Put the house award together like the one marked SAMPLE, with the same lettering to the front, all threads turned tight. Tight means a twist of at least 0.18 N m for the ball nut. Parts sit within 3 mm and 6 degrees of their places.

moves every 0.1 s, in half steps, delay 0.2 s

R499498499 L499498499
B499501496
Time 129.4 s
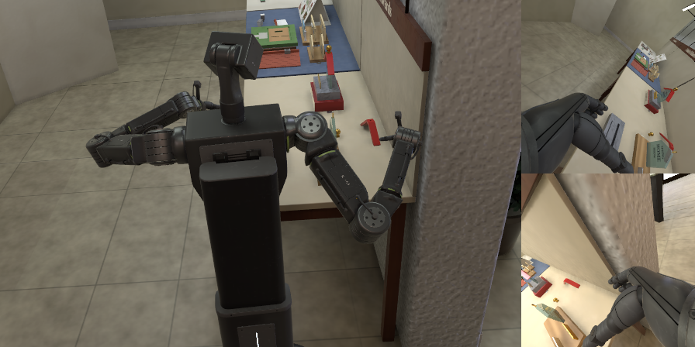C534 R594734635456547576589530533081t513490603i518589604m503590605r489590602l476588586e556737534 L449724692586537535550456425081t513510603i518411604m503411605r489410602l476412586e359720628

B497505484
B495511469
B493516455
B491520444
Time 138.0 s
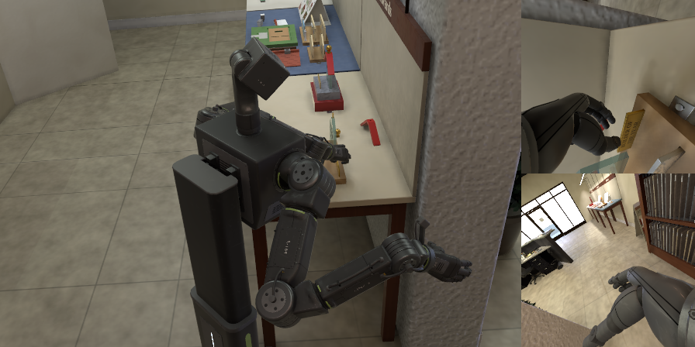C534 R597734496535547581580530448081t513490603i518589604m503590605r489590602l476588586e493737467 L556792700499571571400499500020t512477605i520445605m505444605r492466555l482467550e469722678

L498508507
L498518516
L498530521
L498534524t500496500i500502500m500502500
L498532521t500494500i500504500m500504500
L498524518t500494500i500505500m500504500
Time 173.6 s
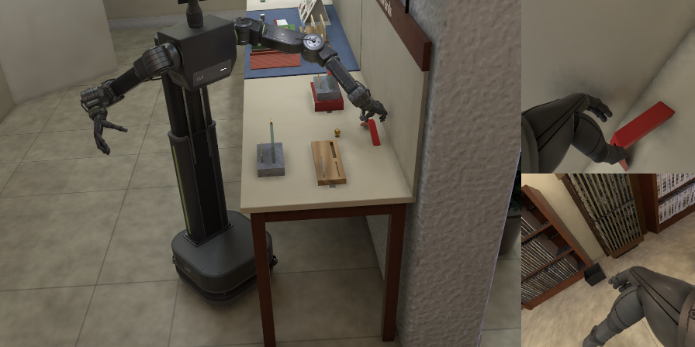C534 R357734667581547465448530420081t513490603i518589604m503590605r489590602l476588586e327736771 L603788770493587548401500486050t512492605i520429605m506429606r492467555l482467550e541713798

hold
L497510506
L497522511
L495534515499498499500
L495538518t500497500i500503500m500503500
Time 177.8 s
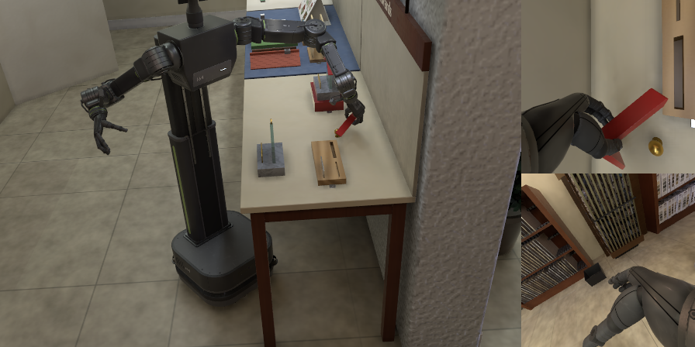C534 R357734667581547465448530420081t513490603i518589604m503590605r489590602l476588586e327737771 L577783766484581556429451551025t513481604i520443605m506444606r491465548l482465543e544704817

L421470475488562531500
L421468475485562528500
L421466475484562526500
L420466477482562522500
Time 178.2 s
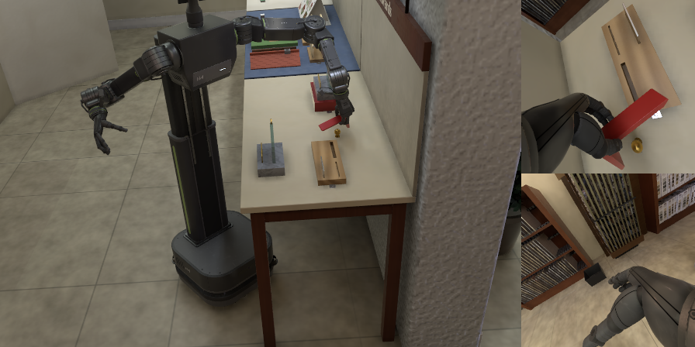C534 R357734667581547465448530420081t513490603i518589604m503590605r489590602l476588586e327736771 L564779762490582556462445574025t513481604i520443605m506444606r491465548l482465543e544702822

L420466480481562521500
L420468480478562518500
L421470481477562516500
L421470484476562515500
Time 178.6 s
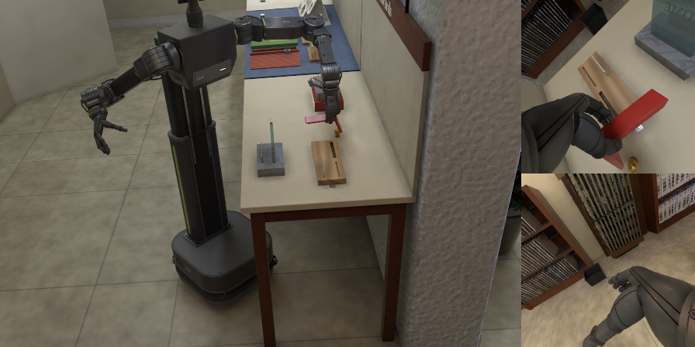C534 R357734667581547465448530420081t513490603i518589604m503590605r489590602l476588586e327736771 L551774757499587549500451587025t513481604i520443605m506444606r491465548l482465543e544701826

L423472485474562513500e498492518
L424474487471562511500
L424476487467562509500t500481495r500499499
L425476488466560508500
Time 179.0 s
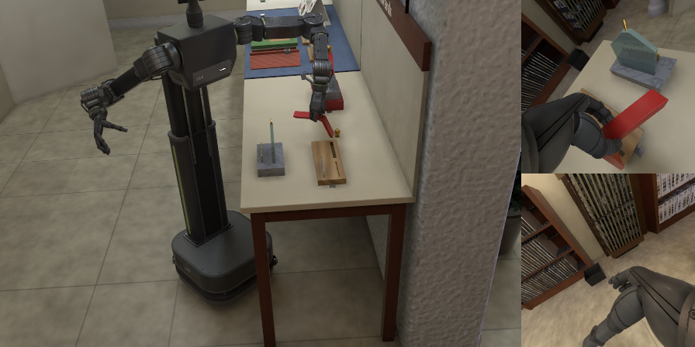C534 R357734667581547465448530420081t513490603i518589604m503590605r489590602l476588586e327736771 L538769754508594534536466587025t513481604i520443605m506444606r491465548l482465543e544700829

L425474488466560505500
L425474488465560503500
L424472487463560502500
L424470487462558500500
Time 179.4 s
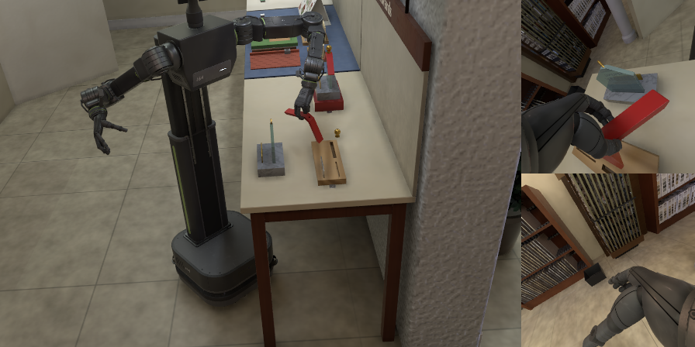C534 R357734667581547465448530420081t513490603i518589604m503590605r489590602l476588586e327737771 L525765750513599511566483573025t512481604i520444605m506444606r491464547l482465543e543700832

L425468485462556498500
L424468484460556496500
L425468483459556498500
L425468483458554496500t502480494i499508498m499512495
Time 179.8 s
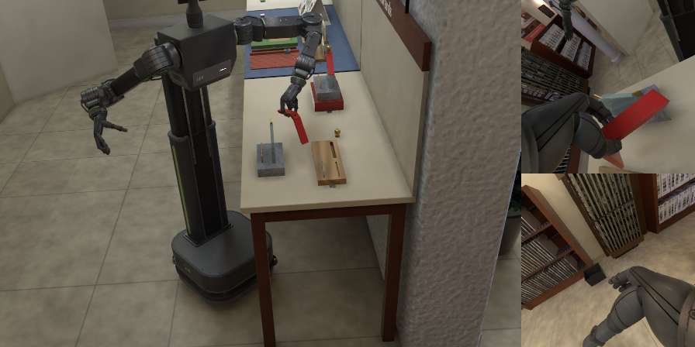C534 R357734667581547465448530420081t513490603i518589604m503590605r489590602l476588586e327737771 L512760747514598484587496548025t512481605i520444605m506444606r491464547l482465543e543701834

L428468483458552496500e503500492
L434472486460548496500e502502484
L444476487466542496500
L458492490475530497500
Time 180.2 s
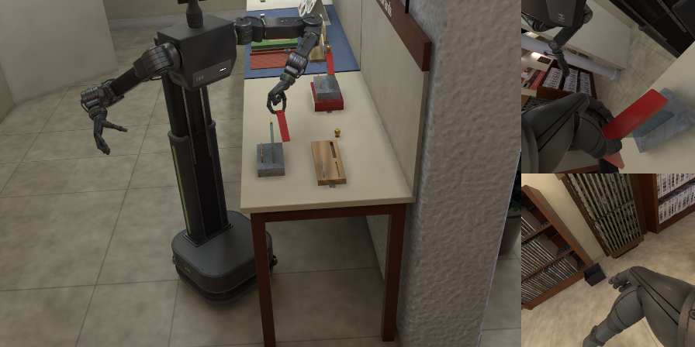C534 R357734667581547465448530420081t513490603i518589604m503590605r489590602l476588586e327737771 L500754743507590457598501518025t512481604i520444605m506444606r491464547l482465543e543703832

L475514494484518498500
L487524498
L496520501
hold
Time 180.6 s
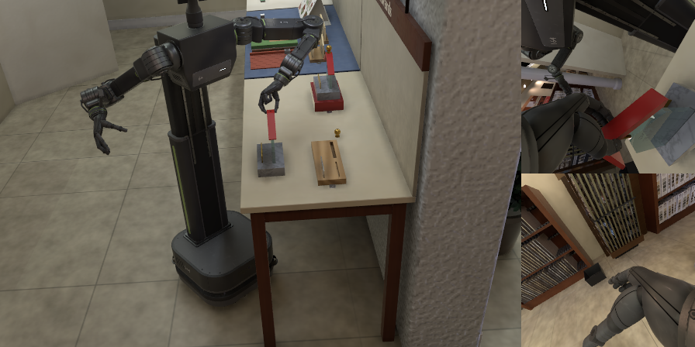C534 R357734667581547465448530420081t513490603i518589604m503590605r489590602l476588586e327736771 L493754740500583444600500501025t512481604i520443605m506444606r491464547l482465543e543704830

hold
hold
L501506504497500500500
L503516506494500500500
L503520506
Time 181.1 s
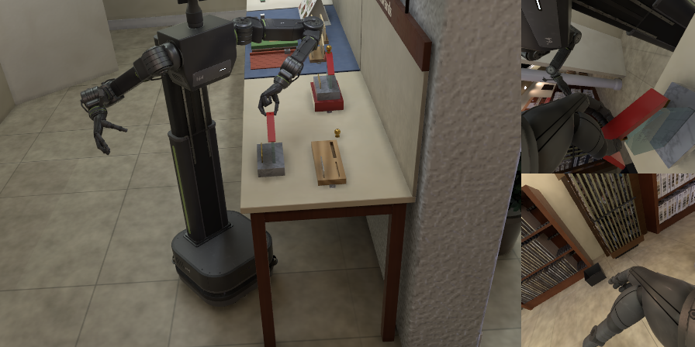C534 R357734667581547465448530420081t513490603i518589604m503590605r489590602l476588586e327736771 L492756740500583444600501501025t512481604i520443605m506444606r491464547l482465543e543705830

L503520503
L501518501499500501500
L500516500
L499510501
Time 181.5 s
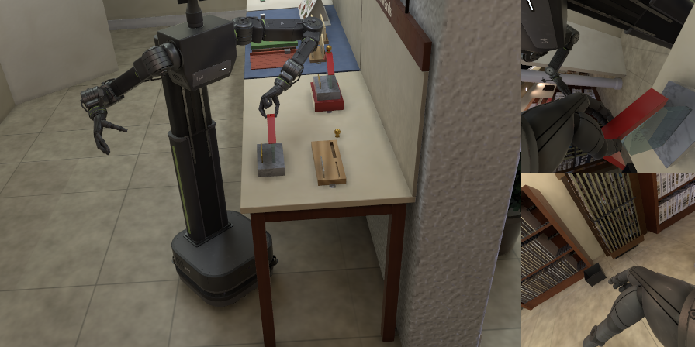C534 R357734667581547465448530420081t513490603i518589604m503590605r489590602l476588586e327736771 L493759741500581442600501500025t512481604i520443605m506444606r491464547l482465543e543706831

L499506501
hold
hold
hold
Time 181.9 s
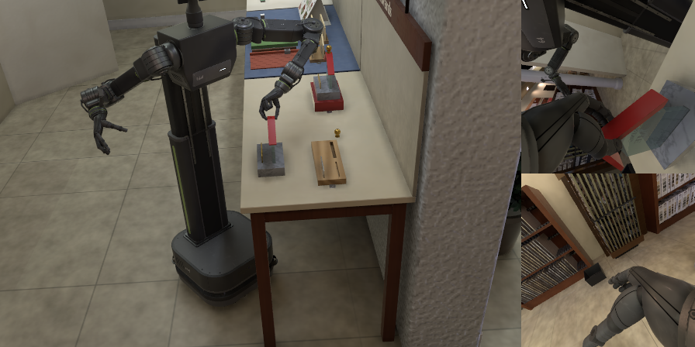C534 R357734667581547465448530420081t513490603i518589604m503590605r489590602l476588586e327736771 L493761741499581442600501500025t513481604i520443605m506444606r491464547l482465543e542707831

L500508500501500499500
L500516500
L500522500504502499500
L499522499504502499500t501485497i500507499m499509497
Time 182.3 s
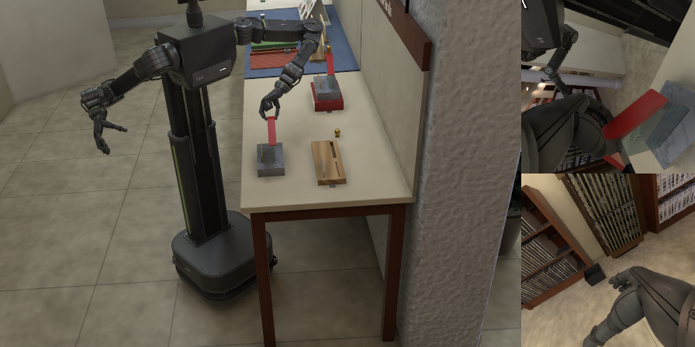C534 R357734667581547465448530420081t513490603i518589604m503590605r489590602l476588586e327736771 L493761741499581442600501500025t513481604i520443605m506444606r491464547l482465543e542708831

Lt500495499i500502500m500503499
L499506501t500501500i500499500m500499500
L499502501t500501500
Lt500501500i500498500m500498500
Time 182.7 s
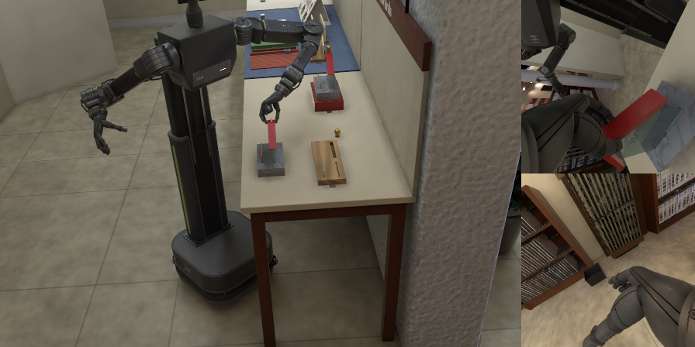C534 R357734667581547465448530420081t513490603i518589604m503590605r489590602l476588586e327736771 L493765741499583444600501500025t513481605i520443605m505444606r491464547l482465543e543709829

Lt500502500i500497500m500498500
Lt500505500i500494500m500492500r500501501l500501501
Lt500506500i500493500m500492500r500502503
Lt500504500r500501505l500502504
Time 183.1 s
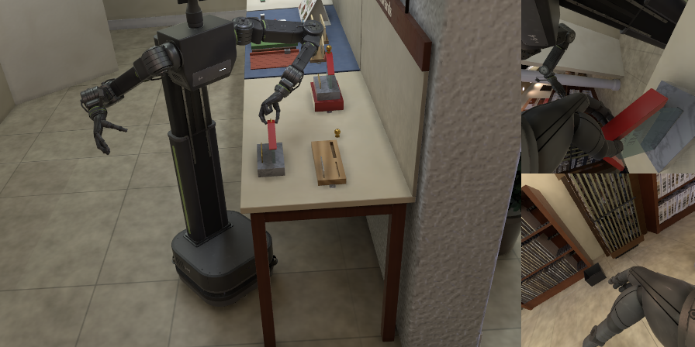C534 R357734667581547465448530420081t513490603i518589604m503590605r489590602l476588586e327736771 L492765741500583444600500500029t513483605i520442605m505442606r491464547l482465543e543709829

Lt500501500i500497500r500501504
Ll500500504
Li500499500m500500499r500500502l501500503
Ll501500503
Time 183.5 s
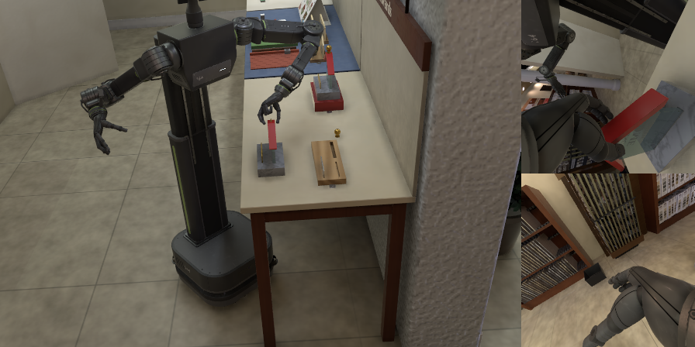C534 R357734667581547465448530420081t513490603i518589604m503590605r489590602l476588586e327736771 L492765741500583444600500500042t513488605i520434605m506434606r491466551l482467546e543709829

Lr500500502l501501502
Lr500500502l500500501
Ll500500501
Lr500500502
Lr500500501
hold
L500490506t500504500i500496500m500496500
L501476513
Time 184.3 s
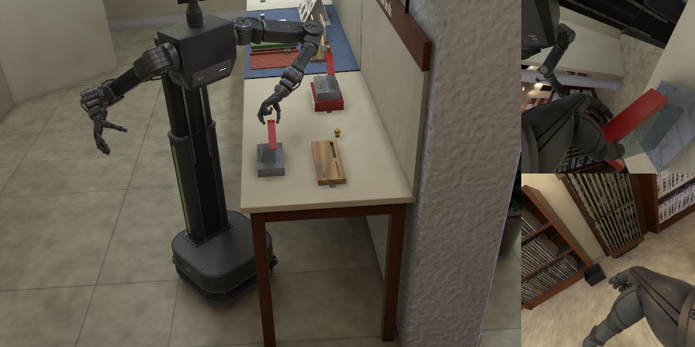C534 R357734667581547465448530420081t513490603i518589604m503590605r489590602l476588586e327736771 L492765741500583444600500500042t513488605i520434605m505434605r492466555l482467550e543709829

L508464528503496500500t500497500i500502500m500501500
L518462551507490499500t500488499i499507500m500506500r500500499l500500499
L536478570513482496500t500496500i500504500m500504500r500500501l501500500
L557508584521474493500t500493499i500503500m500504500r500500499l500500499
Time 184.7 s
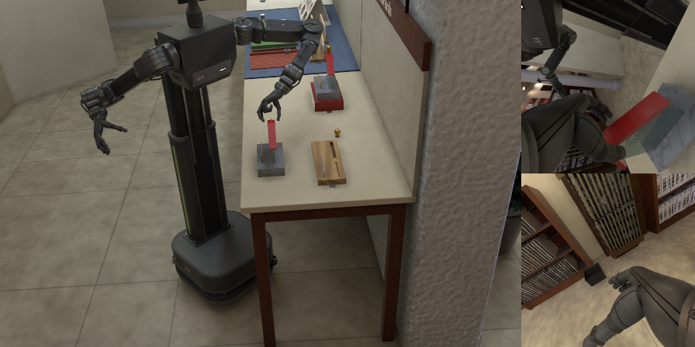C534 R357734667581547465448530420081t513490603i518589604m503590605r489590602l476588586e327736771 L493762742500583444600500500047t513491605i520431605m506431605r492466555l482467550e542707831

L577536581528468492500t500504500i500499500m500499500r500500501l500500501
L596552569533462491500t500503500
L608558555534458490500i500499500m500499500
L613562544534454490500
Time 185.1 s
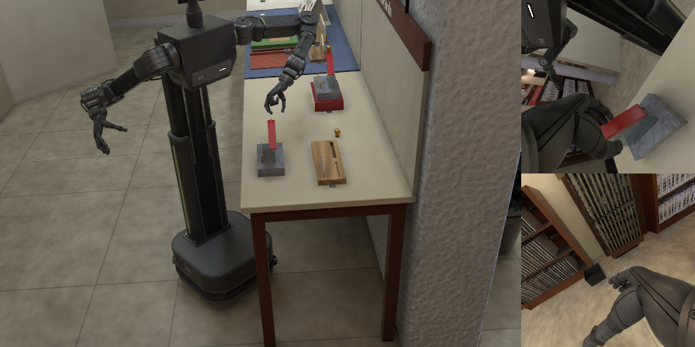C534 R357734668581547465448530420081t513490603i518589604m503590605r489590602l476588586e327737771 L500761754508587451599497511034t513483604i520436605m505436605r492466555l482467550e538703845

L616562538537454490500
L618564537537454490500
L618564537538454488500e510502479
L618564537537454487500
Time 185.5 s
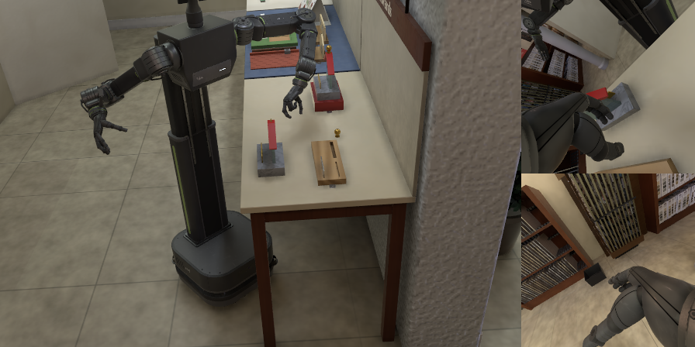C534 R357734668581547465448530420081t513490603i518589604m503590605r489590602l476588586e327736771 L521772765523594476592487537039t513486604i520435605m506435605r492466556l482467551e536702850

L619562536537454487500
L619562538536454488500
L614560535536456488500
L604556534531460489500
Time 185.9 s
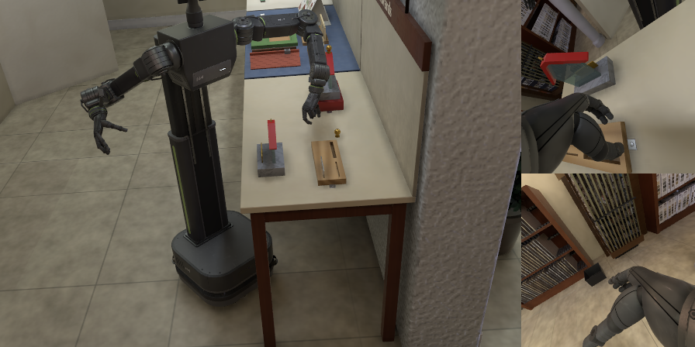C534 R357734668581547465448530420081t513490603i518589604m503590605r489590602l476588586e327736771 L541784772531595505578472555039t513486604i520435605m506435605r492466556l482467551e538703846

L586546526527468491500
L562534519520476492500
L538520511513486493500
L518510505
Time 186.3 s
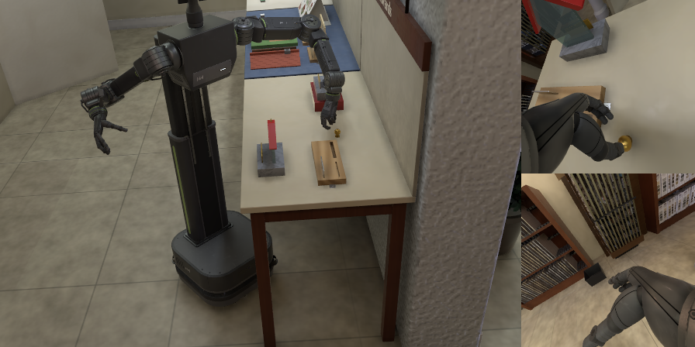C534 R357734667581547465448530420081t513490603i518589604m503590605r489590602l476588586e327736771 L560793779531590530562457565039t513486604i520435605m506435605r492466556l482467551e540707839

hold
hold
hold
hold
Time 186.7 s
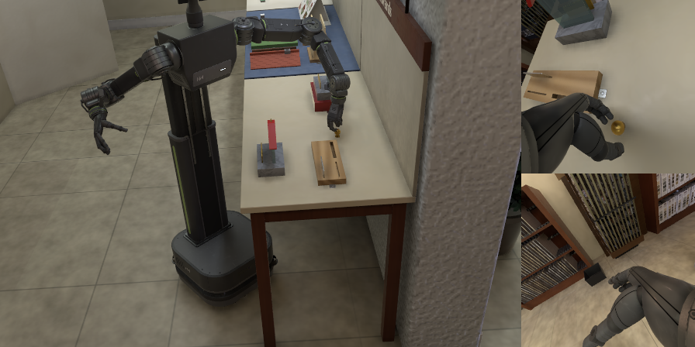C534 R357734667581547465448530420081t513490603i518589604m503590605r489590602l476588586e327736771 L565796781531587537557451566039t513486604i520435605m506435605r492466556l482467551e541708836

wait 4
L499512499
L500526497499500501500
L500538497
L499542499t500497500i500503500m500502500
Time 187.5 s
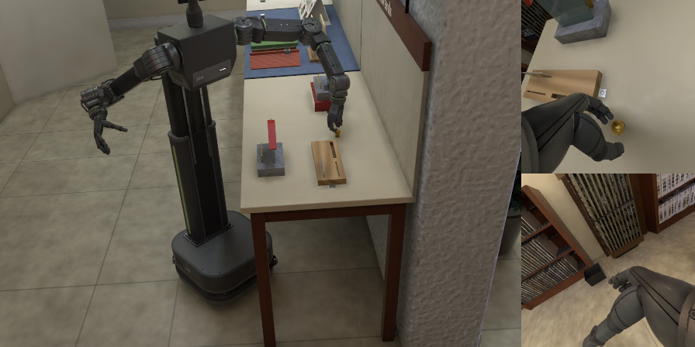C534 R357734668581547465448530420081t513490603i518589604m503590605r489590602l476588586e327736771 L565797781532587537557451566039t513486604i520435605m506435605r492466556l482467551e541708836

L497540500t500495500i500505500m500504500
L497534500t500495500i500505500m500504500
L499520501t500496500i500505500m500504500e503502486
Lt500496500i500505500m500504500e502498493
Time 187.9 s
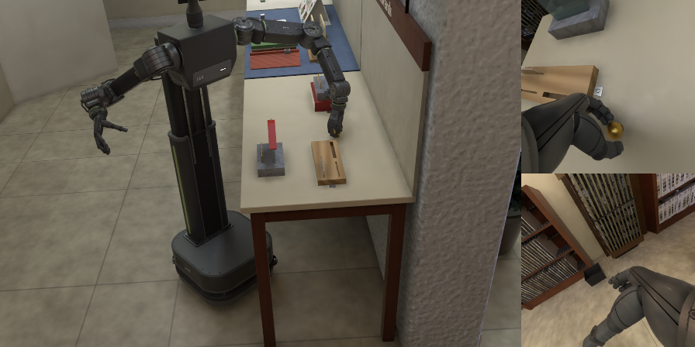C534 R357734667581547465448530420081t513490603i518589604m503590605r489590602l476588586e327736771 L565804780531588537557452567033t513483604i520438605m505437605r492466556l482467551e541712832

Lt500501500i500505500m500504500
Li500505500m500504500
Li500505500m500504500
Li500505500m500504500
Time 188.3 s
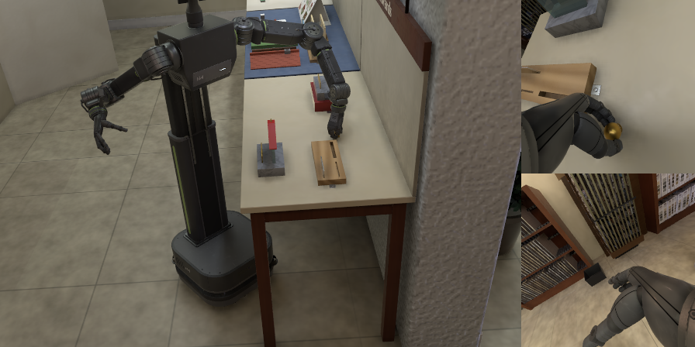C534 R357734667581547465448530420081t513490603i518589604m503590605r489590602l476588586e327736771 L565806780531588537557452567026t513482605i520444605m505442605r492466556l482467551e541712831

L500500500i500501500m500504500
L500498500m500504500
L499490501m500504500
L499478501m500502500
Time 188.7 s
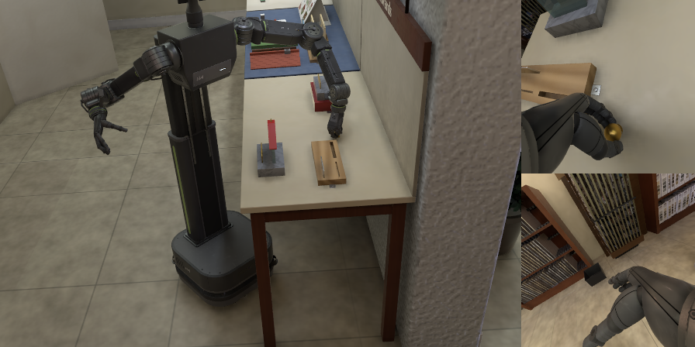C534 R357734667581547465448530420081t513490603i518589604m503590605r489590602l476588586e327736771 L565806780531588537557452567024t512484604i520447606m505447605r492466556l482467551e541712831

L499462501t500494499i500504499m500501499r500500499l500500499
L499452501t500491499i499505499m500501499r500500497l501500498
L500454500i499506499m500502499
L500464500t501494499m500503499l501500498
